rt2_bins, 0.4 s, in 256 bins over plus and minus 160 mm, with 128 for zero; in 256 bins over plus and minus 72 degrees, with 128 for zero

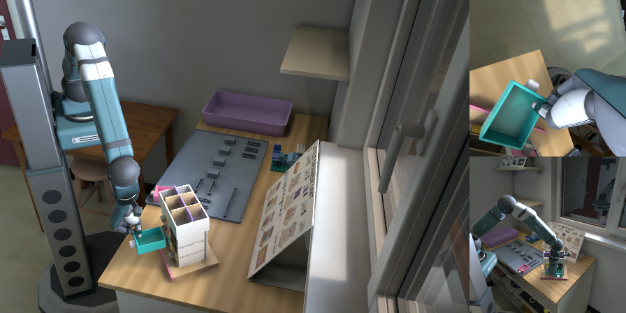R 142 -485 130, 57 6 -82, -80 27 -54, 0, tips 34 52 118, 21 49 122, 6 41 64. Base. Camera 49 -1319 948, 34 75 -56, 92 -38 5

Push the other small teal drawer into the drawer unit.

0 140 127 106 129 128 129 255 128 128 128 128 128 128 128 128 128 128 128 128
